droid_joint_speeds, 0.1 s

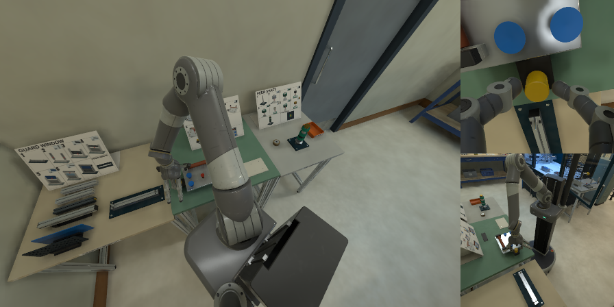R joints 28 40 35 124 -57 35 -106, 495 25 83, 0 0 -100, -78 63 0, 38, tips 0 -32 176, 30 122 160, 0 29 178, -30 125 157. Torso joints 873. Base. Head -45 53. Camera -8 104 884, 42 -43 -80, -71 -70 0

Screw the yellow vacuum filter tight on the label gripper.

[0.12, 0.08, 0.14, -0.01, -0.20, 0.09, -0.97, 0.81, 0.000, 0.025, 0.000, 0.000, 0.000, 0.000, 0.000, -0.026, 0.000, 0.000, 0.000, 0.000, 0.000, 0.000, 0.000, 0.00, 0.00, 0.00]
